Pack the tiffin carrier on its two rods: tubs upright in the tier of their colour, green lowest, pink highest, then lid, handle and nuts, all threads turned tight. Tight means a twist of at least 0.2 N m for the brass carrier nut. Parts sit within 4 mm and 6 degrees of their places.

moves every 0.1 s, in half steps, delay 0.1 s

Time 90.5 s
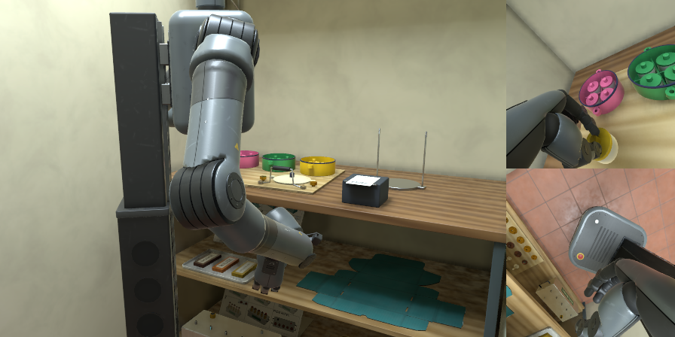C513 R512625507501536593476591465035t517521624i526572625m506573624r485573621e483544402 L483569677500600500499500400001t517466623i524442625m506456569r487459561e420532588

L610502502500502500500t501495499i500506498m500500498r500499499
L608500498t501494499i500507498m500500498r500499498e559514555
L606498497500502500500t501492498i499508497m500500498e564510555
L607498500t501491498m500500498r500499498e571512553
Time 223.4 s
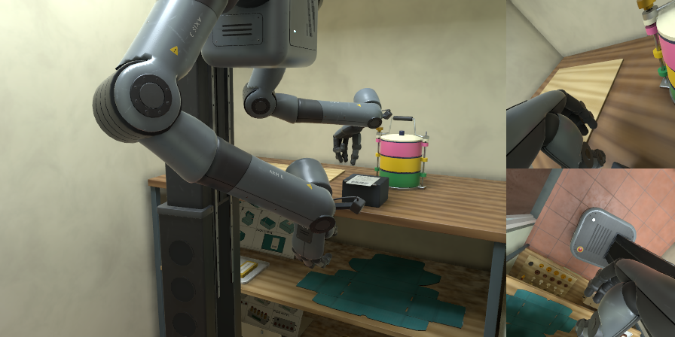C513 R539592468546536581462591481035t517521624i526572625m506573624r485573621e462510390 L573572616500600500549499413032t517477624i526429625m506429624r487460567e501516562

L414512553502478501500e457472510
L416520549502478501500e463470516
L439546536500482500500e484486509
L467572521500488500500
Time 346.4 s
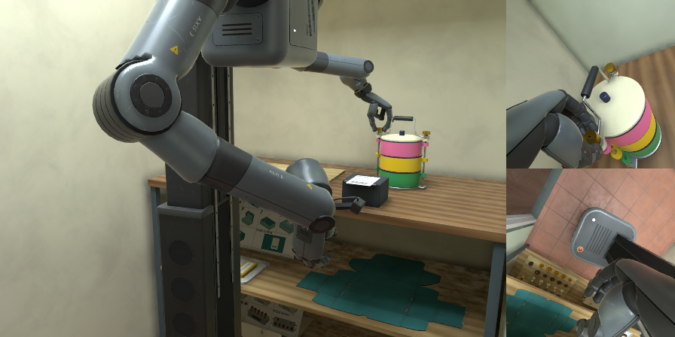C513 R539592468546536581462591481035t517521624i526572625m506573624r485573621e462510390 L617549646500600500400500496017t517469623i525436624m506436624r486457556e520484599

Lt502483494i499509497m500508497
L501500503500488500500t501492498i500504499m500504499
L501502503500472500500t500501500i500499500m500499500
L499502502499450502500t500501500e480522487
L499502502501432503500t500501500i500498500m500498500e479546474
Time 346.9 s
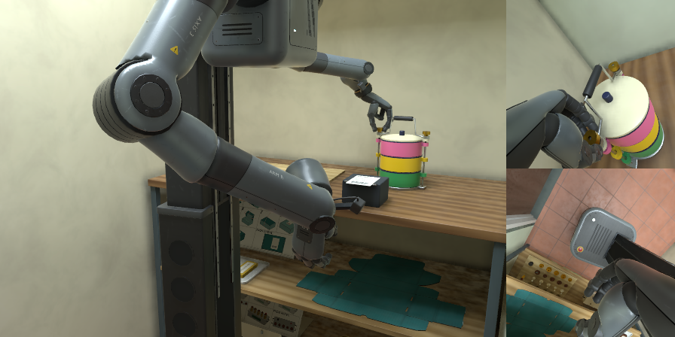C513 R539591468546536581462591481035t517521624i526572625m506573624r485573621e462510390 L617549646500600500402500481019t517470623i525435624m506435624r486457556e517486598

L500502500502422501500t500502500i500499500m500498500
L501502498502408501500i500499500m500498500
L502500497502396501500t500502500
L505500496502390501500t500501500
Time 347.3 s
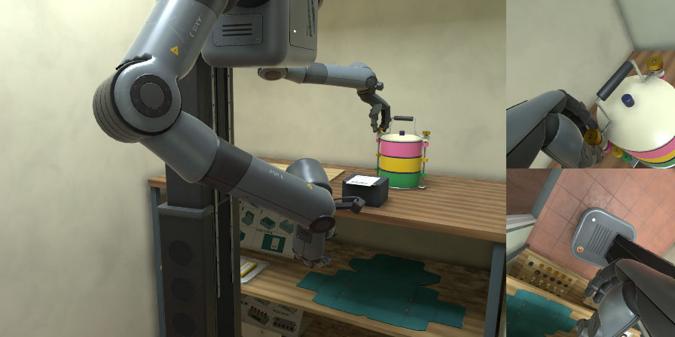C513 R539591468546536581462591481035t517521624i526572625m506573624r485573621e462510390 L616549647499600499433499426024t517472623i525432624m506432624r486457556e519498591

L505500496503390502500
L504500498502388504500t500501500r500501502
L504500501502390504500t500502500r500501505
L503498502502402504500m500499500r500501506
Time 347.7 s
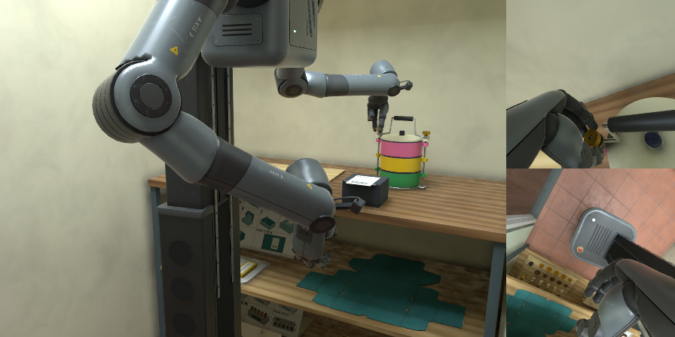C513 R539591468546536581462591481035t517521624i526572625m506573624r485573621e462510390 L616549647501600499511499401025t517473623i525432624m506432624r486458557e539507584

L502498501501418503500i500499500r500501505e594490482
L500498500501450503500r500501505
L498498499501482503500r500501504
Lr500501503
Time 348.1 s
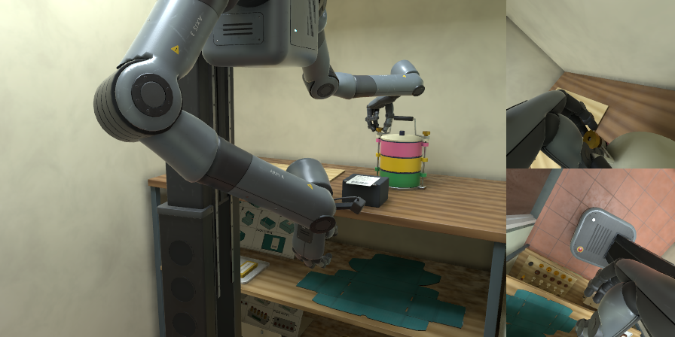C513 R539592468546536581462591481035t517521624i526572625m506573624r485573621e462510390 L617549647500600500558500418027t516475623i526431624m506431624r487459565e552506581

hold
Lt501499500i500502500m500502500r500500501
L503500499500502500500t500496500i500504500m500504500
L500500500500504500500i500504500m500504500
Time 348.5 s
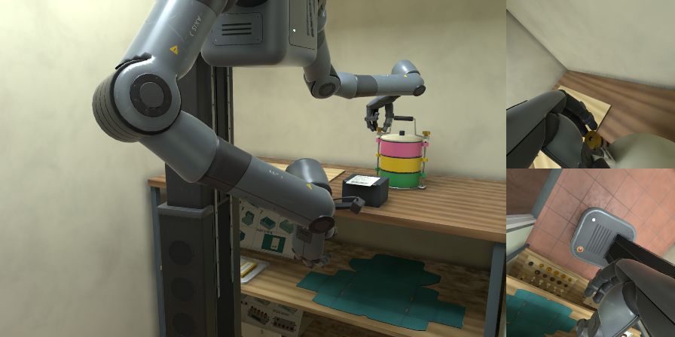C513 R539591468546536581462591481035t517521624i526572625m506573624r485573621e462510390 L617549647500600500558500418026t517474623i525432624m506432624r487460566e552506581

L498500499500504500500i500504500m500504500
L499500497500508500500t500501500i500499500m500499500
L499500497500544500500t501490497i500505498m500504498r500500499
L501502496498586499500t503478492i499511496m500510495r500500497
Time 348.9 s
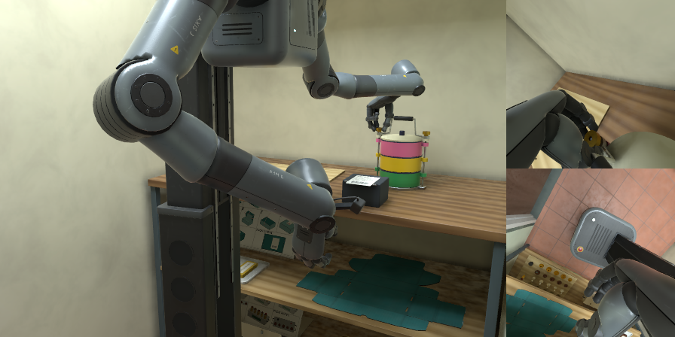C513 R539592468546536581462591481035t517521624i526572625m506573624r485573621e462510390 L617549647500600500551500414021t517472623i525434625m506434624r487460567e547507582

L498500496498608499500t503473490i499514495m500514494e383492530
L498500496498610499500t503473489i499515495m500514494r500500497
L497500498497610498500t503472489i499516495m500515494r500500497
L496500499497610498500r500500497e415450532
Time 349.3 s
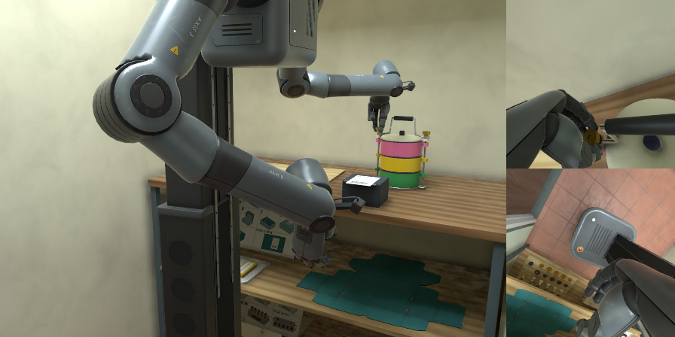C513 R538591468546536581462591481035t517521624i526572625m506573624r485573621e462510390 L617549646499600500473500404016t517468622i525435624m506436623r487460563e524503588

L496500499499608497500t503473489r500500497
L494500501497604498500t503476490i499514495m500513494r500500497
L496500502497594498500t503479492i499513496m500512495
L496502502498586499500t503481493i499512496m500511496r500499498
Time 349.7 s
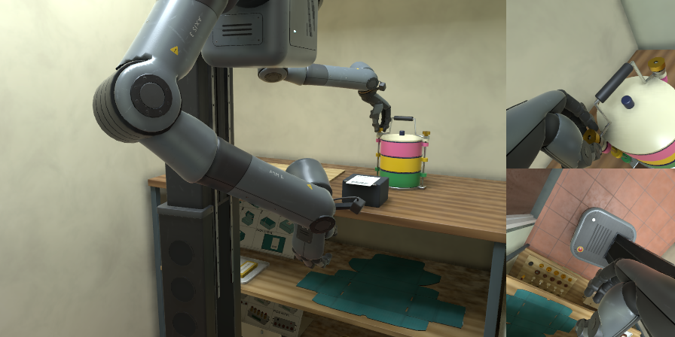C513 R539591468546536581462591481035t517521624i526572625m506573624r485573621e462510390 L616549646499600500412499453016t517468622i525435624m506435624r487459559e515488596

L499500502498578499500t502482493r500499498
L502500501498548499500t502483494i499511497m500510496
Lr500499499
Lt502481493
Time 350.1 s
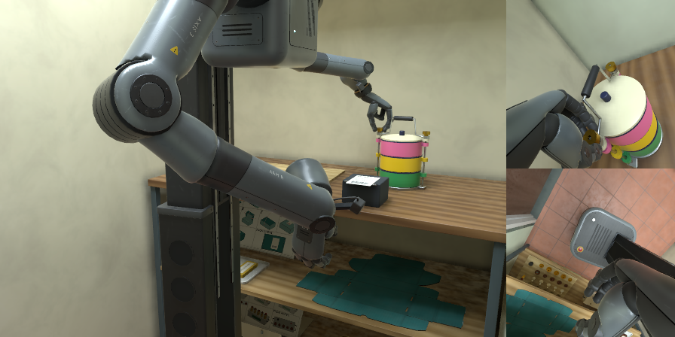C513 R539592468546536581462591481035t517521624i526572625m506573624r485573621e462510390 L617549646500600500400500496016t517469622i525436624m506436624r487458557e520484599

hold
L500500500500498500500t501485495i499508497m500507497
L500500500500484500500t500495499i500503499m500503499
L502500501499466502500t500501500i500499500m500499500e485506494
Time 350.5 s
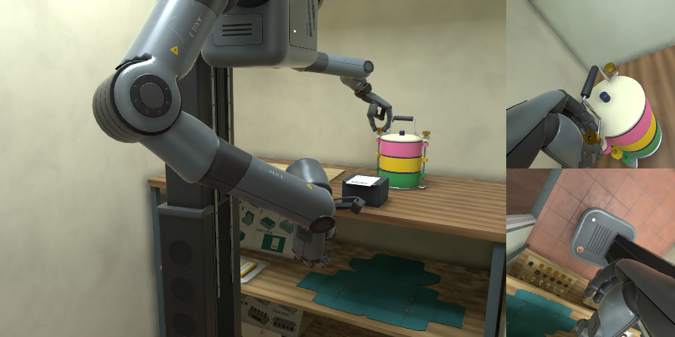C513 R539591468546536581462591481035t517521624i526572625m506573624r485573621e462510390 L617549646500600500401500488018t516470623i525436624m506436624r487458557e519484599

L499500502499444502500t501501500i500498500m500499500e480536479
L499502502502426501500t501501500i500498500m500498500
L501502498502414501500t500502500i500498500m500498500e494560462
L502500497502402501500
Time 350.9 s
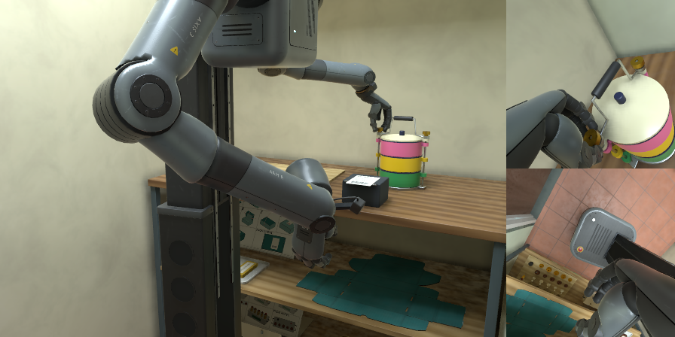C513 R539591468546536581462591481035t517521624i526572625m506573624r485573621e462510390 L616549647499600499418499443022t517472623i525432624m506433624r487458557e516493594

L504500498502392501500t500501500
L504500498502388501500
L504500498503388502500
L506500499503388502500t500501500r500501503e606528473
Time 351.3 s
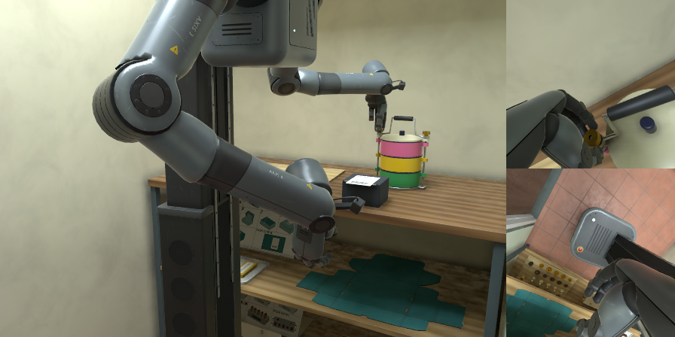C513 R539591468546536581462591481035t517521624i526572625m506573624r485573621e462510390 L616549647501600499487499401024t517473623i525432624m506433624r487458557e529506585

L503500499502392504500t500502500m500499500r500501505
L501498503501406503500t500502501r500501505
L499498502501430503500m500499501r500501506
L500498500501464503500r500501505
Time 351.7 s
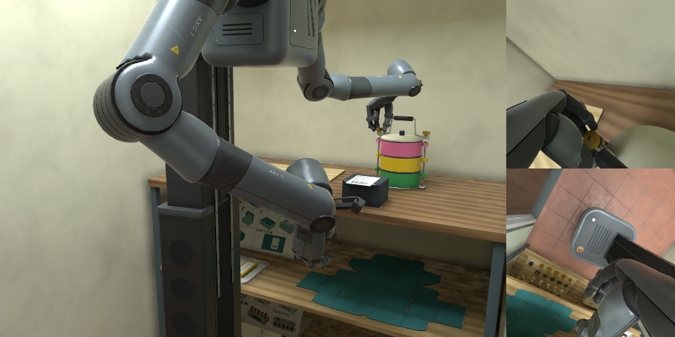C513 R539592468546536581462591481035t517521624i526572625m506573624r485573621e462510390 L617549647501600500554500416026t517475623i525432624m506432624r487459563e551507580

Li500499500
hold
Lt501501500
L500500500
